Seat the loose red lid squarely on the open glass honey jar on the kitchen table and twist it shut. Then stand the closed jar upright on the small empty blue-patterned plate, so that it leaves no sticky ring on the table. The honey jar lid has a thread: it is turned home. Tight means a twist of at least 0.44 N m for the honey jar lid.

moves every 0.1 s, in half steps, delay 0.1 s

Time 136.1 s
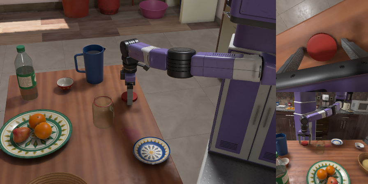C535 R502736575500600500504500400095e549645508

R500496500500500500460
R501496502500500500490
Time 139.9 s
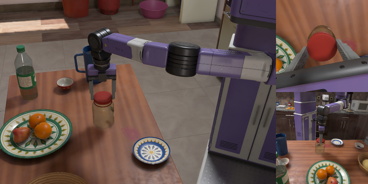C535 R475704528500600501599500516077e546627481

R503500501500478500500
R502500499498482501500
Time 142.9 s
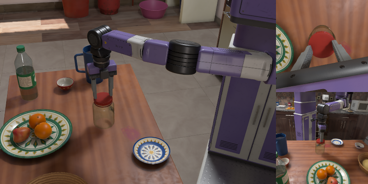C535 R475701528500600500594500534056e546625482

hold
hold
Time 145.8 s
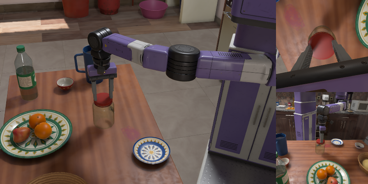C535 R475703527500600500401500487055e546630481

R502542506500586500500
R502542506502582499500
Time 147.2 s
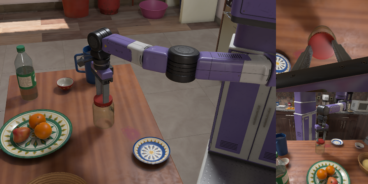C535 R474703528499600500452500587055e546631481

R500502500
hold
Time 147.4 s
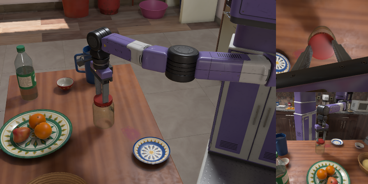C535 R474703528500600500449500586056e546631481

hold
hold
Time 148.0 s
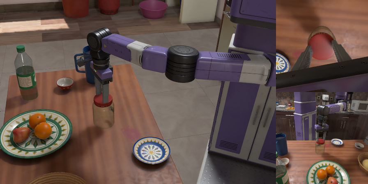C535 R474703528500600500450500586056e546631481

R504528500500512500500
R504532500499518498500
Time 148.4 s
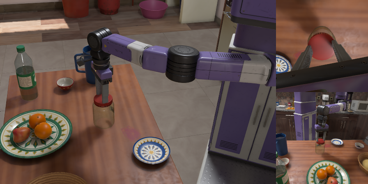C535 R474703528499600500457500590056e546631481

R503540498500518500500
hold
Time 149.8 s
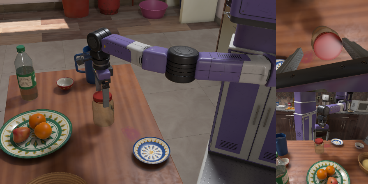C535 R474703528500600500466500594110e546631481

R497510499494510513500
R496516498492518522500
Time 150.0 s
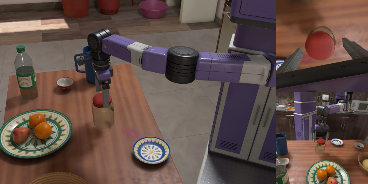C535 R474704528498600500467500594110e546631479

R494522499492524529500
R492528498494526535500
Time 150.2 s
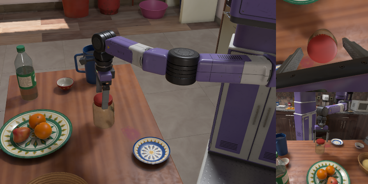C535 R473707527487599496476501597110e546631473

R491530501494528539500
R492532503497530540500
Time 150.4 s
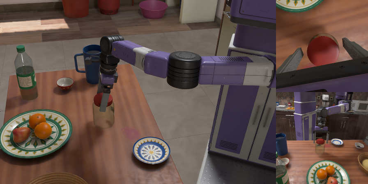C535 R472709527477597496483500599110e547631469

R493530504500532540500
R495530503502532539500
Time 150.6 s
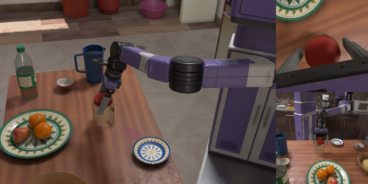C535 R471713528462592497494500600110e548631463

R496528505503530538500
R494526506506526534500
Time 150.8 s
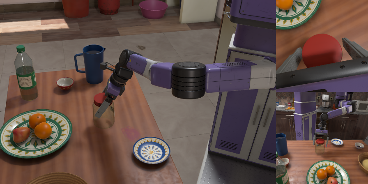C535 R470718528446584505509500600110e550634454

R494520506506524532500
R498514504505518523500
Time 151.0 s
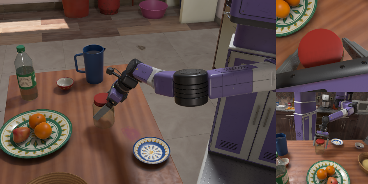C535 R469721529436576512519500598110e551638450

R499508503504512514500
R499502503503506508500
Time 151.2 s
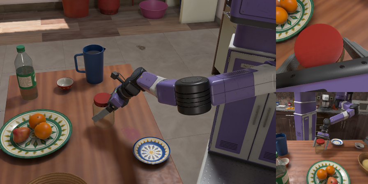C535 R469722529433572516524500597110e552640448

hold
hold
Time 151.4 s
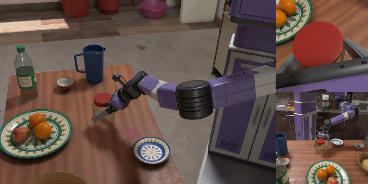C535 R469723529431569519527500596110e553642447

R502498499500500500460
R502498499500500500460
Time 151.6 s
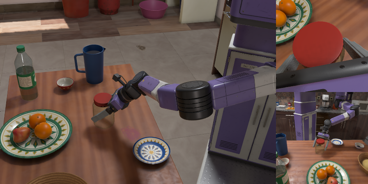C535 R469723529431569519527500596110e553642447

R502496499500500500460
hold
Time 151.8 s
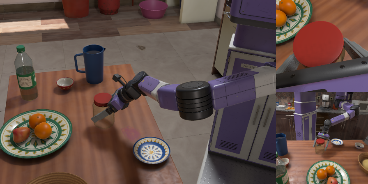C535 R469723529431569519527500596098e553642447

R502498499500500500460
R500498500500500500490
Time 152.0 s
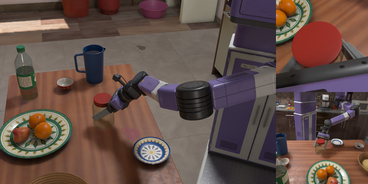C535 R469723529431570519527500596090e553642446

R500494500500500500490
R503482498500498500490
R507464496
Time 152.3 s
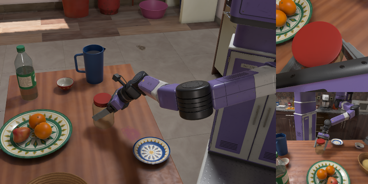C535 R469722529431570519526500597090e553641446

R517444486500496500500
R529432472500494500500
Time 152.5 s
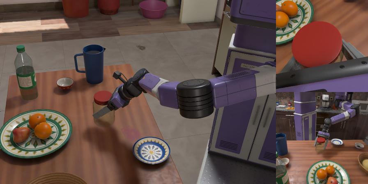C535 R470718528431570518526500597090e553640446

R549440454500488500500
R564458440500484500500
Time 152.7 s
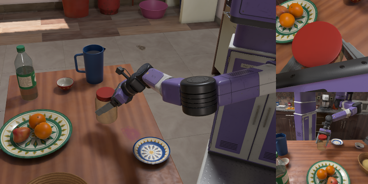C535 R474711525430570516523500597090e554635442

R571478433500482500500
R574492431498482501500
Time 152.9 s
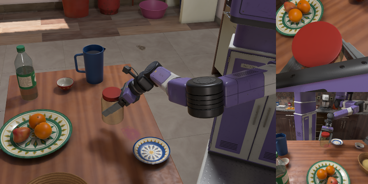C535 R482708518429570512516500599090e557631436

R576496430498482501500
R575496428500482500500
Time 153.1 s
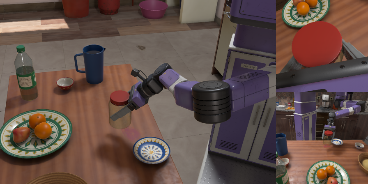C535 R492707508428569505508500600090e563631428

R575498428500480500500
R576498430500480500500
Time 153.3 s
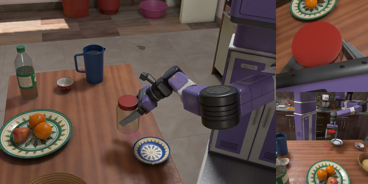C535 R498707502428569502503500600090e565631425

R574498431500482500500
R571502433500482500500
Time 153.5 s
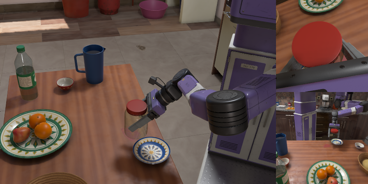C535 R508707493428569496494500600090e572631417

R564514440500484500500
R552524452500486500500
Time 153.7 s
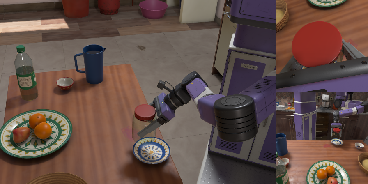C535 R515709486428569491488500599090e576633413

R536524467499490498500
R521520481e512522490
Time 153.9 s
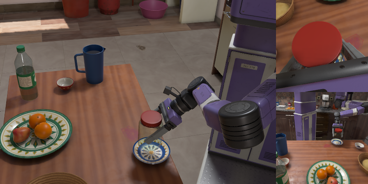C535 R519711483429569489484500599090e577634411

R511510491500498500500
hold
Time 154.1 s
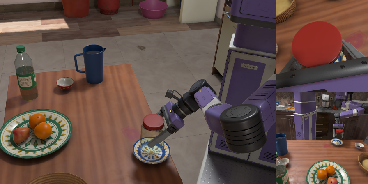C535 R521714481429569488483500599090e579637410

hold
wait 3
R499496503
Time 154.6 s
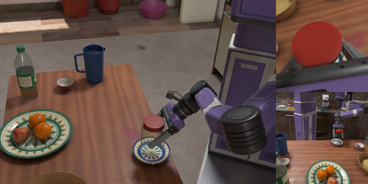C535 R521714481429569488483500599090e579637410

hold
hold
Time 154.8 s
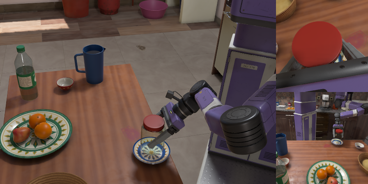C535 R521714481429569488483500599090e579637410

hold
R501502502
R501510502
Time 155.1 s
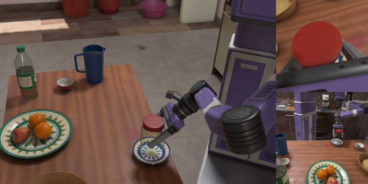C535 R521714481429569488483500599090e579637410

R501514502
R500516500
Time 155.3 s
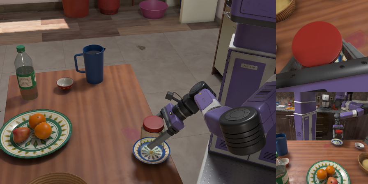C535 R520716481429569488483500599090e579639410

R500514500
R503512501
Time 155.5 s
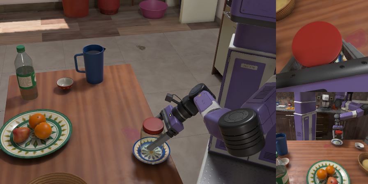C535 R520718481429569488483500599090e578641411

R503508501
R501506502
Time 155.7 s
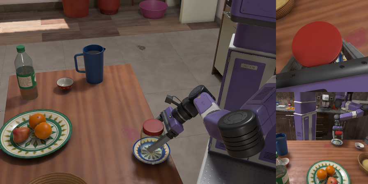C535 R520720481429569488483500599090e578642411

R501504502
R503504501
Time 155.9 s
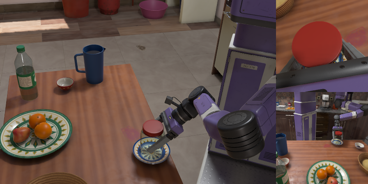C535 R520720481429569488483500599090e578643411

hold
hold
R501496502500500500500
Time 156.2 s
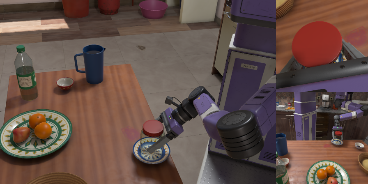C535 R520721482429569488483500599090e578643411

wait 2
R502496499
R502498499500500500521
hold
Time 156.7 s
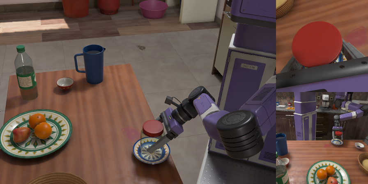C535 R520720481429569488483500599090e578642411

hold
hold
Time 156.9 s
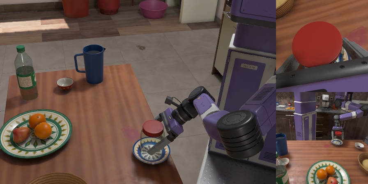C535 R520721481429569488483500599110e578642411

R501492502
R503478501501500497500
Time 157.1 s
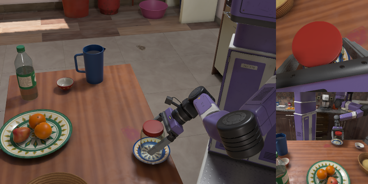C535 R520720481429569488483500599110e578642411

R506458501501500494500
R508432502502500492500
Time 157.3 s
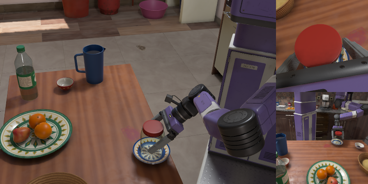C535 R521716482431571488483500599110e578638410

R508412502501500490500
R510400501501500487500
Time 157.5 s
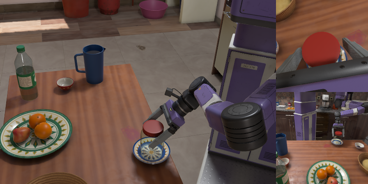C535 R522709482432573488483500599110e579635410

R511400502504500483500
R509406503504500483500
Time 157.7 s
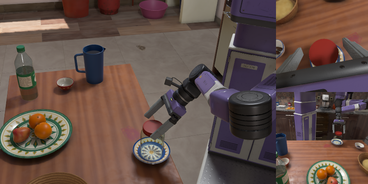C535 R523696482438578489483500599110e582619409

R507420503502500484500
R506442501502500489500
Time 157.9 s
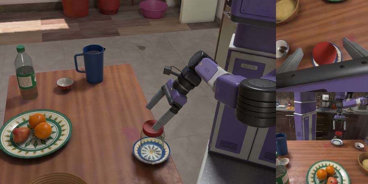C535 R524688482441580490483500599110e583614409

R503466501501500494500
R500486500
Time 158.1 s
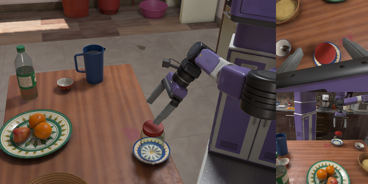C535 R524683482444582491483500599110e586608409

R500496500
hold
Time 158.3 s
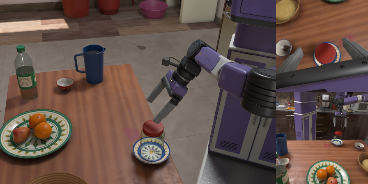C535 R524682482445583490483500599110e586607409

hold
hold
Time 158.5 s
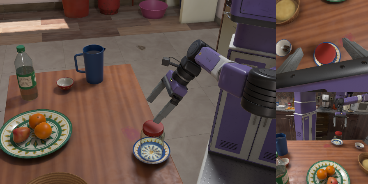C535 R524682482444583490483500599110e586607409

hold
hold
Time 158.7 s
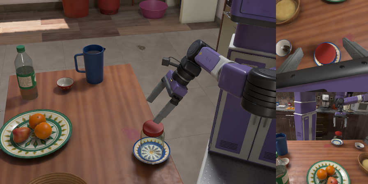C535 R524682482444583490483500599110e586607409

hold
hold
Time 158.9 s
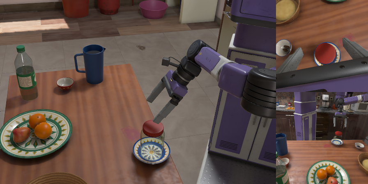C535 R524682482444583490483500599110e586607409

done
